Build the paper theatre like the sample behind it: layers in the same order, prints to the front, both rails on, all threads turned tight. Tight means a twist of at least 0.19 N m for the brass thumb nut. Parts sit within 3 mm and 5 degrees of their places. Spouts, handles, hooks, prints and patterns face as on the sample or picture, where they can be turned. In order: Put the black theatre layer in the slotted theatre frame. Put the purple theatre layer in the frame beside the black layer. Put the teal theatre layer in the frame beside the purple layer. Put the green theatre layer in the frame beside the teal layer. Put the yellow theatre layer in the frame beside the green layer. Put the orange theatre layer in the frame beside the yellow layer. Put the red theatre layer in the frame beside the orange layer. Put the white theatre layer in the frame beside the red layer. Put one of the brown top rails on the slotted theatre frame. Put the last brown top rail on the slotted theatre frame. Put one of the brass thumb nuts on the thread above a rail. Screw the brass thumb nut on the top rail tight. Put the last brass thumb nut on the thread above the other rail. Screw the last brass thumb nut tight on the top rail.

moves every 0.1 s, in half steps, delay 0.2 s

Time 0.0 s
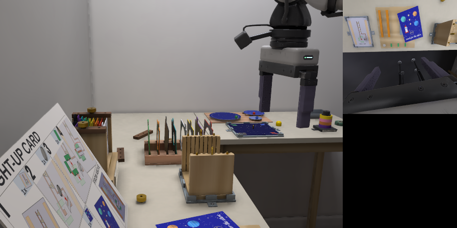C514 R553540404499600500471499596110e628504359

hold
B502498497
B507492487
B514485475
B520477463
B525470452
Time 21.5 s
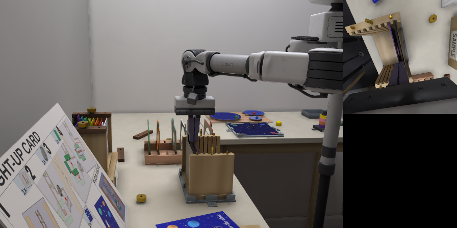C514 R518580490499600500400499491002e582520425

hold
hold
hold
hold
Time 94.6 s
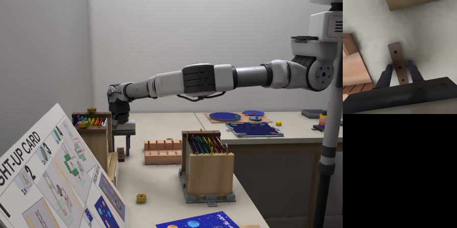C514 R455614547499600500401499486042e521534487

hold
hold
R500500500500500500472
hold
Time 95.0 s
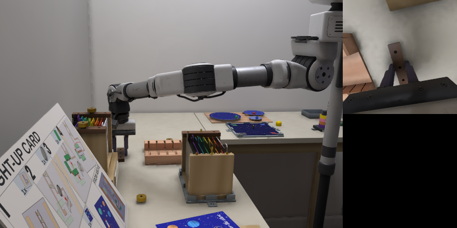C514 R455614547499600500401499486025e521534487

hold
R500492500
R500478500
R500456500
R500436500
R499418498
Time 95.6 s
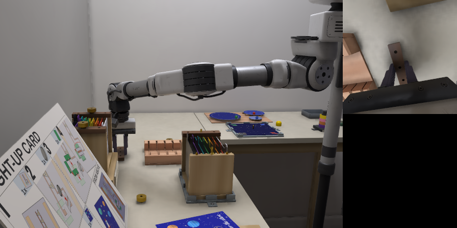C514 R455611547499600501401499486025e521532487

R500404500
R502396499500498500500
R506396494500496500500
R519416477500488500500
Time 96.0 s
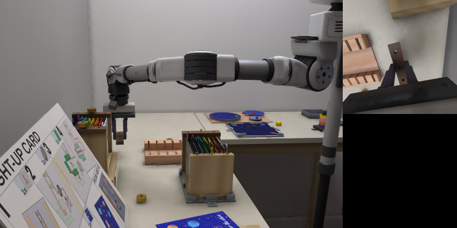C514 R455592547499600501401499486025e522521485

R542446454499476498500
R557472435499468498500e539478418
R563484429500464500500
R563490429500462500500
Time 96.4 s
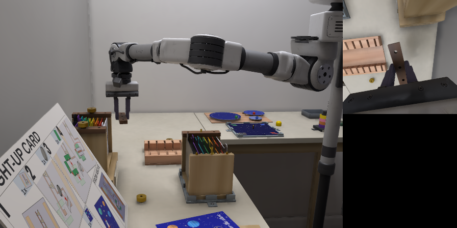C514 R461576540499600500404499473025e528513474

R563492429501462497500
R563494429501464497500
R563494429500464500500
R563492429500462500500
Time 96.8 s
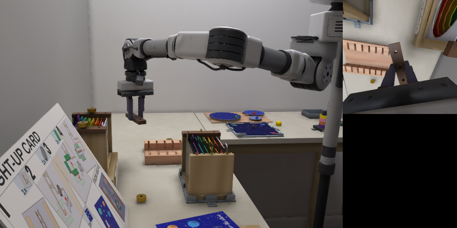C514 R475574525499600500415499448025e539509457

R563490429501462497500
R563490429501464497500
R561492431500464500500
R561492431500464500500
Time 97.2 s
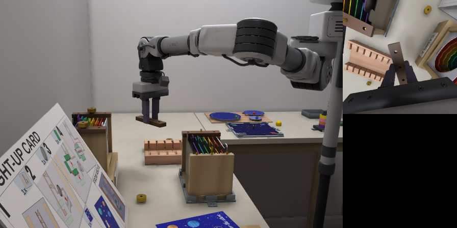C514 R488572510499600501433499426025e555504443

R561492431501464497500
R562492432501464497500
R562490432500464500500e587506459
R562490432500464500500e589526458
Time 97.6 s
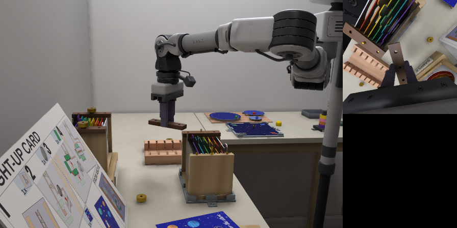C514 R501570494499600501455500411025e573501434

R561490431502462499500e590518467
R561490431501462497500
R563492429499464498500
R558498434500466500500
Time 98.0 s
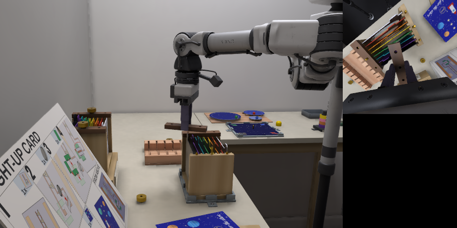C514 R515567479498600501482501402025e593503426

R553506440500468500500
R540518457499478498500
R520530479499490498500
R505528492500496500500
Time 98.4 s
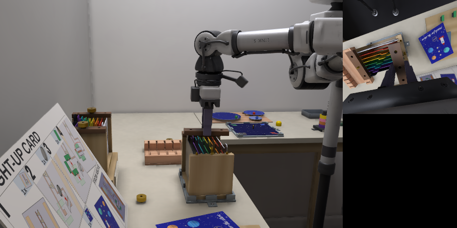C514 R527568465498600501506501400025e610503425

R499516498
hold
hold
R500500500
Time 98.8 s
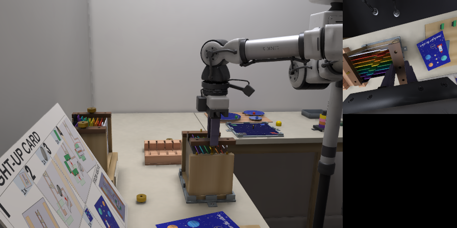C514 R528572464498600501509501400025e611505425

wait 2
R500508500499500498500
R500514500
R499516498
R499514498500502500500
